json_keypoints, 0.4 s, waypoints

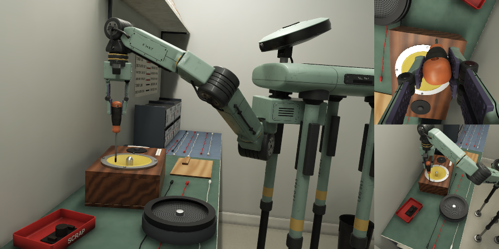R 730 83 342, 0 0 -100, 100 5 0, 31. Base. Camera 617 1114 462, -11 -98 -15, -99 10 7
{"arm": {"points": [730.5, 82.3, 461.9, 704.5, 81.3, 342.0, 755.6, 83.7, 341.8]}, "base": [0.0, 0.0, 0.000]}

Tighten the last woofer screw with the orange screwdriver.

{"arm": {"points": [729.9, 81.5, 462.7, 719.6, 81.3, 342.7, 739.6, 82.3, 342.6]}, "base": [-15.1, -34.4, 0.021]}
